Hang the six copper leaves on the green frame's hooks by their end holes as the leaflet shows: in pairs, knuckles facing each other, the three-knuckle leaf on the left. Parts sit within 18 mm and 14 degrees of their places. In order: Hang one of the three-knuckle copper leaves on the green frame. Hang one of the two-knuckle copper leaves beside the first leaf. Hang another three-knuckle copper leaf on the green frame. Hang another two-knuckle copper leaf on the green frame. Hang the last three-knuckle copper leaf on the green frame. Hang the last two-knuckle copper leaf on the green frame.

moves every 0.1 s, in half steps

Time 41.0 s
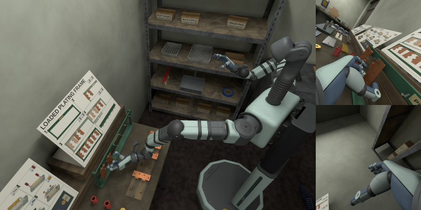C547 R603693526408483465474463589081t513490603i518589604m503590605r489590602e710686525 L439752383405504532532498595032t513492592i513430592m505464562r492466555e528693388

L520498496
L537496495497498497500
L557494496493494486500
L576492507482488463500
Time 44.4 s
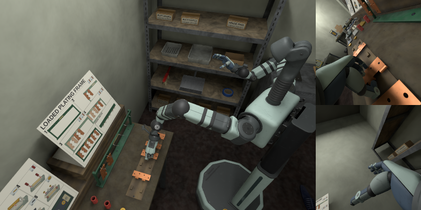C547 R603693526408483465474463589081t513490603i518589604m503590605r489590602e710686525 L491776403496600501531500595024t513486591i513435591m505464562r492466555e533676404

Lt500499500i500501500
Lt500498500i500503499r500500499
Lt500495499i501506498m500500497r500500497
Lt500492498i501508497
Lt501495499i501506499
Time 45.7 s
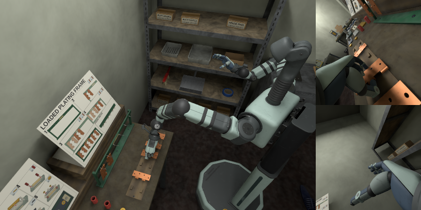C547 R603694526408483465473463589081t513490603i518589604m503590605r489590602e710686525 L491774403496600501531500595022t513485590i513437592m505464557r492465550e533674404

L496446494501498518500
L490434489500496544500
L481428485501496569500t501496499i501506498
L469434481507498580500e517472516
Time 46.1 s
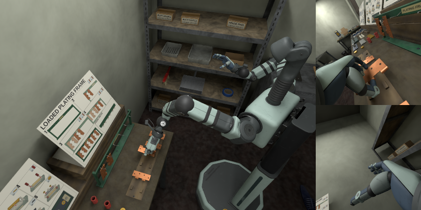C547 R603693526408483465474463589081t513490603i518589604m503590605r489590602e710686525 L486759401459591502526510596022t513485590i513437592m505464557r492465550e536666401

L458446476511502582500t500494499i501507498m500499499e517490541
L448458474516504580500e508516550
L438470476520508580500t500493498i501508497m500500498r500499498
L429482476526514578500t501491498i502509497m500500498
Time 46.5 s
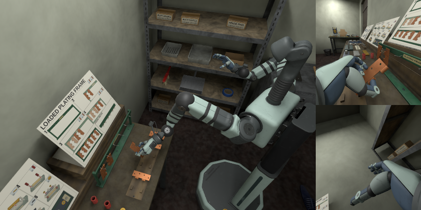C547 R603694526408483465474463589081t513490603i518589604m503590605r489590602e710686525 L473750396416552514524512596022t513485591i513437592m505463555r491464549e537668409

L425494481527518574500
L426502488525518565500
L434508496521516549500i501510497m500499498r500500499
L454508499513510528500
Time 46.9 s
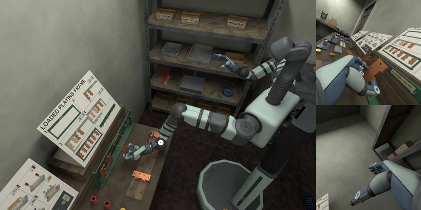C547 R603694526408483465473463589081t513490603i518589604m503590605r489590602e710686525 L457749395406510532532507594022t513485591i514438592m505462553r491464548e533690412

L476504500e494526489
L491498500501500503500
L498498499
hold
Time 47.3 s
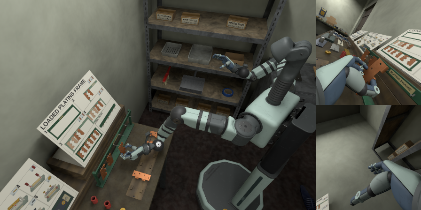C547 R603693526408483465474463589081t513490603i518589604m503590605r489590602e710686525 L455750396406507532533507594022t513485591i514438592m505462553r491464547e532693410

hold
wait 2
L502498496
L503498495
hold
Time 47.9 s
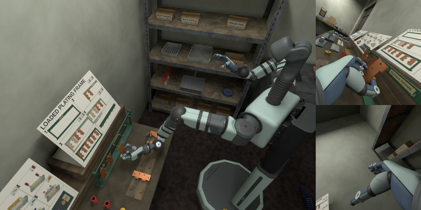C547 R603693526408483465474463589081t513490603i518589604m503590605r489590602e710686525 L455750395406507532533507594022t513485591i514438592m505462553r491464547e532693410

hold
L503498499
hold
L499500502
L495500506
L494502508
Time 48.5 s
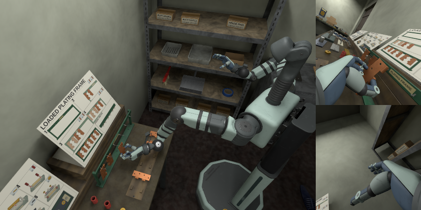C547 R603693526408483465474463589081t513490603i518589604m503590605r489590602e710686525 L454750396406507532533507594022t513485591i514438592m505462553r491464547e532693411

L494502504
L495500502
L496500500
L493500501
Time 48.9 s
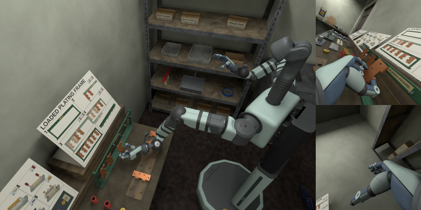C547 R603693526408483465474463589081t513490603i518589604m503590605r489590602e710686525 L453751397406507532533507594022t513485591i514438592m505462553r491464547e533694411

L491500500501498503500
L486502502501496507500
L479506508503492512500
L473506510504490515500
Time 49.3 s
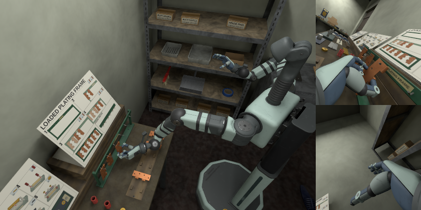C547 R603693526408483465474463589081t513490603i518589604m503590605r489590602e710686525 L449751398404502529529508595022t513485591i514438592m505462553r491464547e533700412

L472506509504490515500
L478504505503494512500
L490500502
hold
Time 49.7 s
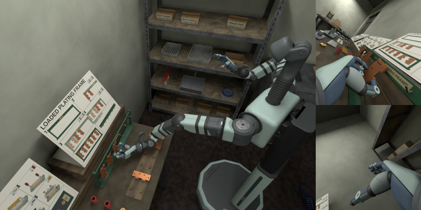C547 R603694526408483465474463589081t513490603i518589604m503590605r489590602e710686525 L444752400403493525524508597022t513485591i514438592m505462553r491464547e535710413

hold
hold
Lt500493499i501507498m500501501
Lt500499501i500501500m500501504r500501503
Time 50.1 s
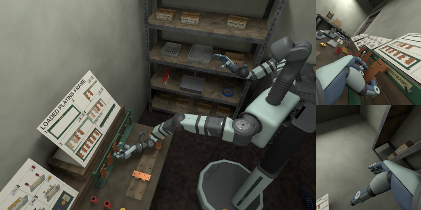C547 R603693526408483465474463589081t513490603i518589604m503590605r489590602e710686525 L444752400403494525525508597022t513485591i514438592m505462553r491464548e535710413

Lt499506503i499493503m500502507r500502507
Lt499509503i499490503m500500505r500501506
Lt499509502i499490502m500500505r500501505
Lt500505500i500495500m500500504
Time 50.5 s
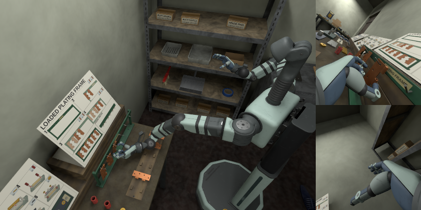C547 R603693526408483465474463589081t513490603i518589604m503590605r489590602e710686525 L444752400403494525525508597035t512493594i512428595m505463560r492466555e535710413

Lt500501500
hold
hold
L503500497
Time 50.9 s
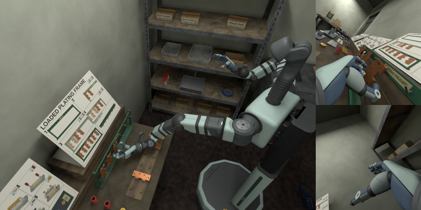C547 R603693526408483465474463589081t513490603i518589604m503590605r489590602e710686525 L445752400403494525525508597035t512494594i513427595m505464562r492466555e535710413

L508500497
L513500495
L526498492499498497500
L542498484496494489500
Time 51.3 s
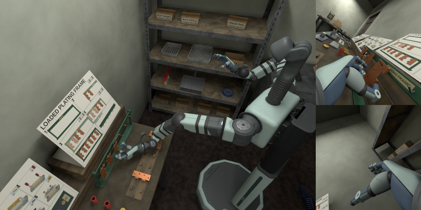C547 R603693526408483465474463589081t513490603i518589604m503590605r489590602e710686525 L449753398403496524523508597035t512494594i513427594m505464562r492466555e534708413

L556496479491488472500
Re497502501 L564494472484482449500e493396497
L568492463478480433500e501372494
L568494452476480423500e504374471
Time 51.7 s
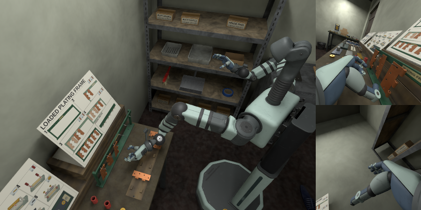C547 R603693526408483465474463589081t513490603i518589604m503590605r489590602e710687525 L462753391407536509515514598035t512494594i513427594m505464562r492466555e533687412

L565500446479484416500e507382446
L557508443485492414500
L551514442489498414500
L544524443494502413500
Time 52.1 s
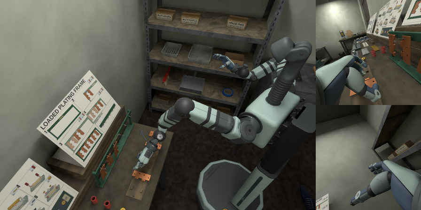C547 R603693526408483465474463589081t513490603i518589604m503590605r489590602e710687525 L475757378446584498519514597035t512494594i513427594m505464562r492466555e535665397

L537538449497506415500
L526552457504510420500
L514552469505510436500
L508540484504506467500
